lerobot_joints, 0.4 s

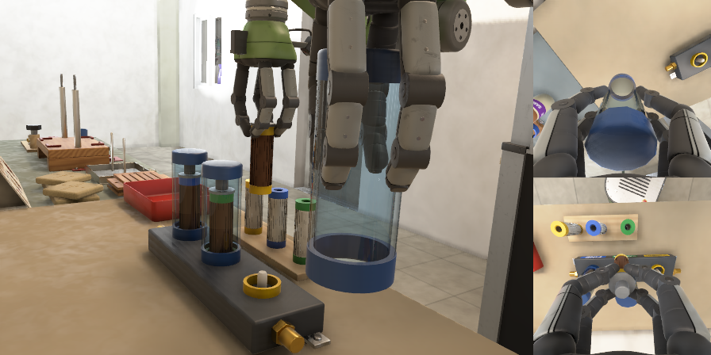R joints -30 -4 75 43 120 149 39, 475 30 226, 0 1 -100, -34 94 1, 5, tips 19 -11 144, 18 10 144, -18 10 144, -18 -11 145. L joints 30 5 79 28 58 -145 107, 500 437 252, 0 0 -100, -20 -98 0, 35, tips 19 25 145, 18 -26 145, -18 -26 146, -18 26 145. Torso joints 813. Base. Camera 617 707 300, -21 -95 -21, -98 21 3
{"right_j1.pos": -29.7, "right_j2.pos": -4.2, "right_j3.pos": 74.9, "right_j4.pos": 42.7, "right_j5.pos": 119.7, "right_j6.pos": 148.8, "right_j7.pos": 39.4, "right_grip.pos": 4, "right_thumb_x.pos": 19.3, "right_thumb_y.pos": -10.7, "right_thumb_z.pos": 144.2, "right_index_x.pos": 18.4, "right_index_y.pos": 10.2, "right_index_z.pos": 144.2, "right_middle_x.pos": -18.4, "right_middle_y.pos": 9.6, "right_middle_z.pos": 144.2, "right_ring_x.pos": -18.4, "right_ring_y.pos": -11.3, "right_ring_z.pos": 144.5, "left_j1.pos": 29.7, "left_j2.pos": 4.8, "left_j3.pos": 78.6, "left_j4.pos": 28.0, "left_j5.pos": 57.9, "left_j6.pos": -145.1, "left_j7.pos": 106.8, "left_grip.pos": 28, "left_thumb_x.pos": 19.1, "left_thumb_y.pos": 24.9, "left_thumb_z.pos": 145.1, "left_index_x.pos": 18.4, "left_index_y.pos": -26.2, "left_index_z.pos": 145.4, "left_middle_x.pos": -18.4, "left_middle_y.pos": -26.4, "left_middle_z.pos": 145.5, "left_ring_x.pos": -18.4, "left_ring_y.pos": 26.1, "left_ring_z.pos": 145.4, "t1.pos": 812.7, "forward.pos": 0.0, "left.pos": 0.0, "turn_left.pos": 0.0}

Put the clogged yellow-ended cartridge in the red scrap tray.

{"right_j1.pos": -17.0, "right_j2.pos": -6.3, "right_j3.pos": 78.0, "right_j4.pos": 40.7, "right_j5.pos": 119.9, "right_j6.pos": 147.9, "right_j7.pos": 27.2, "right_grip.pos": 0, "right_thumb_x.pos": 18.2, "right_thumb_y.pos": 5.6, "right_thumb_z.pos": 135.5, "right_index_x.pos": 19.4, "right_index_y.pos": -16.5, "right_index_z.pos": 128.4, "right_middle_x.pos": -17.4, "right_middle_y.pos": -17.0, "right_middle_z.pos": 128.3, "right_ring_x.pos": -18.4, "right_ring_y.pos": 17.5, "right_ring_z.pos": 127.6, "left_j1.pos": 29.7, "left_j2.pos": 4.6, "left_j3.pos": 78.8, "left_j4.pos": 28.1, "left_j5.pos": 57.9, "left_j6.pos": -145.2, "left_j7.pos": 106.9, "left_grip.pos": 16, "left_thumb_x.pos": 17.2, "left_thumb_y.pos": -13.2, "left_thumb_z.pos": 126.0, "left_index_x.pos": 20.4, "left_index_y.pos": 28.7, "left_index_z.pos": 106.4, "left_middle_x.pos": -16.4, "left_middle_y.pos": 28.6, "left_middle_z.pos": 106.6, "left_ring_x.pos": -16.4, "left_ring_y.pos": -27.9, "left_ring_z.pos": 108.4, "t1.pos": 812.7, "forward.pos": 0.1, "left.pos": 0.1, "turn_left.pos": 0.0}
